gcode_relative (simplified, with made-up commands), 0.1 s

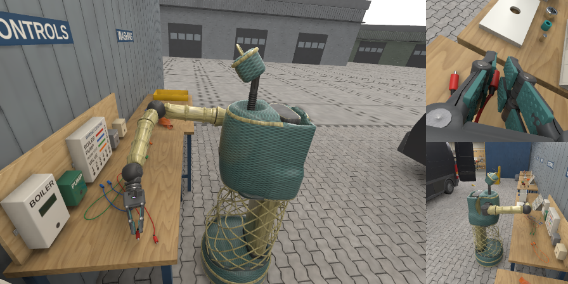R 553 446 88, -23 77 -59, 96 29 0, 13. Base. Camera 321 960 753, -7 -88 -47, -100 5 6

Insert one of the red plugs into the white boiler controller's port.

G91 G1 X4.7 Y0.5 Z3.0 A-3.1 B-0.9 C-2.4 S7.4
